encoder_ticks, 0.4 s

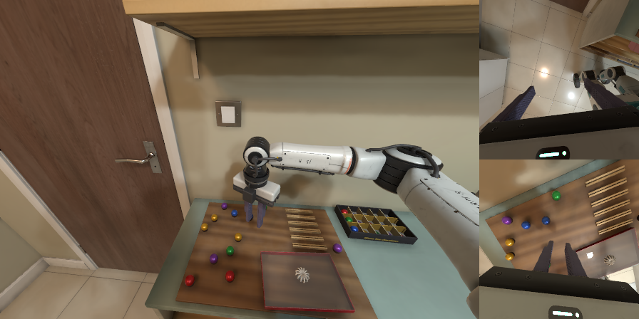R joints 87 43 -88 101 -94 91 -67, 472 -207 91, 2 -3 -100, -83 -56 0, 30. L joints 123 97 -99 131 -77 110 -143, 271 400 196, 0 0 -100, 0 -100 0, 128. Torso joints 335. Base. Head -21 30. Camera 155 -32 529, 81 -31 -50, -36 -93 0
3038,2543,1047,3192,980,3088,1286,30,3445,3156,924,3543,1173,3303,418,128,335,0,0,2048,1809,2389

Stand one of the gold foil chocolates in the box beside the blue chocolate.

3017,2449,1026,3138,974,3046,1348,30,3445,3156,924,3544,1174,3303,419,128,335,0,0,2048,1810,2389
